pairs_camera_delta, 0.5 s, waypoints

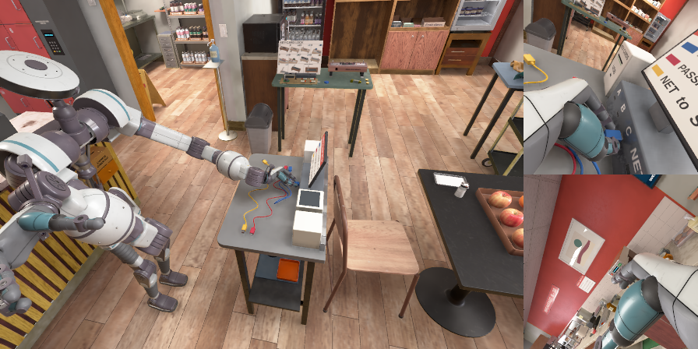R -326 130 417, 94 15 -30, -33 59 -74, 119, tips 21 -14 152, 30 130 154, 6 130 155. L 177 43 1414, 85 49 20, -11 54 -84, 4, tips 20 -41 154, 24 -75 156, 9 -55 80. Base. Camera 1023, -6 -76 -65

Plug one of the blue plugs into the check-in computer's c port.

R: position x=+1 y=+0 z=+0 thumb thumb_x=+0 thumb_y=+0 thumb_z=+0 index index_x=+0 index_y=+0 index_z=+0 middle middle_x=+0 middle_y=+0 middle_z=+0 | L: position x=+9 y=+2 z=-1 rotation rx=-3.2 ry=-1.0 rz=+0.2 grip=-4 thumb thumb_x=+3 thumb_y=-19 thumb_z=-6 index index_x=+3 index_y=+19 index_z=-7 middle middle_x=+0 middle_y=-1 middle_z=-1 | base forward=+0 left=+0 turn_left=+0.0
